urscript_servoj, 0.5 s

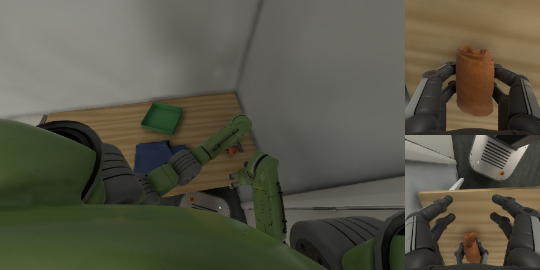R joints -19 -60 60 111 123 144 29, 259 -136 120, 0 0 -100, -39 92 0, 66, tips 19 -41 147, 18 41 147, -18 41 147, -18 -41 146. L joints -35 -3 59 38 38 -114 12, 456 -63 44, 0 -1 -100, -50 86 0, 24, tips 18 24 146, 18 -16 146, -18 -18 147, -18 18 146. Torso joints 742. Base. Camera 95 16 791, 46 12 -88, 26 -97 0
servoj([-0.3337, -1.0425, 1.0389, 1.9427, 2.1468, 2.5150, 0.5047]) # right
rq_move(121) # right
set_thumb([0.019, -0.041, 0.147]) # right
set_index([0.018, 0.041, 0.147]) # right
set_middle([-0.018, 0.041, 0.147]) # right
set_ring([-0.018, -0.041, 0.146]) # right
servoj([-0.6034, -0.0587, 1.0276, 0.6571, 0.6598, -1.9856, 0.2161]) # left
rq_move(207) # left
set_thumb([0.018, 0.024, 0.146]) # left
set_index([0.018, -0.016, 0.146]) # left
set_middle([-0.018, -0.018, 0.147]) # left
set_ring([-0.018, 0.018, 0.146]) # left
set_torso([0.742])
set_base([0.000, 0.000, 0.0000])

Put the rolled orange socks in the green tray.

rq_move(122) # right
set_thumb([0.018, -0.042, 0.146]) # right
set_ring([-0.018, -0.041, 0.147]) # right
servoj([-0.5746, -0.0956, 1.1374, 0.6600, 0.7246, -2.1022, 0.2526]) # left
rq_move(208) # left
set_index([0.018, -0.015, 0.146]) # left
set_middle([-0.018, -0.014, 0.146]) # left
set_ring([-0.018, 0.015, 0.146]) # left
